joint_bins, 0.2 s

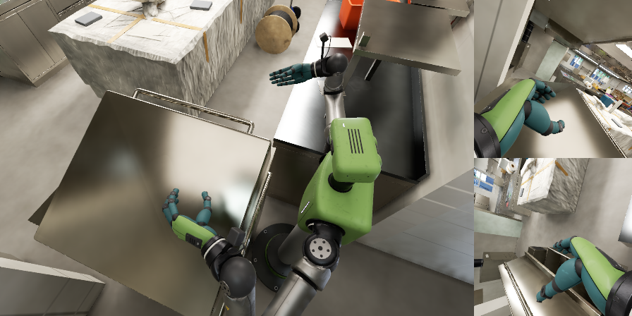R joints 81 79 -10 129 91 -101 156, 377 -327 1431, 78 61 -14, 43 -69 -58, 96, tips 15 -12 123, 21 106 124, 4 106 125, -13 107 122, -28 104 102. L joints 72 70 -10 118 87 -70 91, 443 275 1478, 43 -85 -30, -90 -39 -20, 57, tips 15 -12 124, 21 -84 126, 4 -85 125, -12 -83 122, -27 -85 109. Camera 252 449 2007, 19 -51 -84, -93 -36 0

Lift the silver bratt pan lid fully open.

122 149 131 133 150 133 134 255 128 128 128 128 128 128 128 128 128 128 128 128 128 128 128 154 119 115 134 121 113 102 123 127 131 128 128 127 127 128 128 128 128 128 128 128 128 128
